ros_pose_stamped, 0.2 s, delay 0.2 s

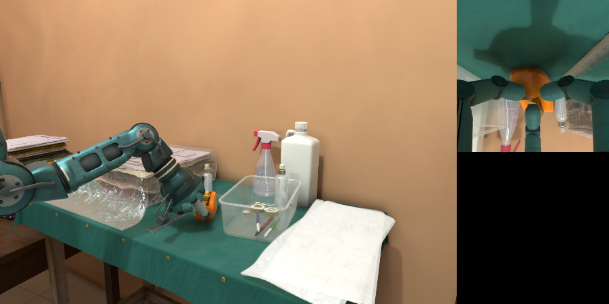R 554 -129 34, 67 10 -73, 23 91 34, 20, tips 0 -19 137, 16 9 136, -16 9 136. Camera -75 -643 351, 81 54 -21, 55 -83 0
pose: {position: {x: 0.5542, y: -0.1294, z: 0.0340}, orientation: {x: 0.171, y: 0.915, z: 0.119, w: 0.347}}
gripper: {position: 0.0201}
thumb: {thumb_x: 0.0000, thumb_y: -0.0186, thumb_z: 0.1367}
index: {index_x: 0.0158, index_y: 0.0091, index_z: 0.1364}
middle: {middle_x: -0.0158, middle_y: 0.0091, middle_z: 0.1361}

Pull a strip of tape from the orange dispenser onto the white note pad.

pose: {position: {x: 0.5553, y: -0.1262, z: 0.0341}, orientation: {x: 0.170, y: 0.915, z: 0.120, w: 0.346}}
gripper: {position: 0.0197}
thumb: {thumb_x: 0.0000, thumb_y: -0.0179, thumb_z: 0.1366}
index: {index_x: 0.0154, index_y: 0.0093, index_z: 0.1364}
middle: {middle_x: -0.0163, middle_y: 0.0088, middle_z: 0.1363}
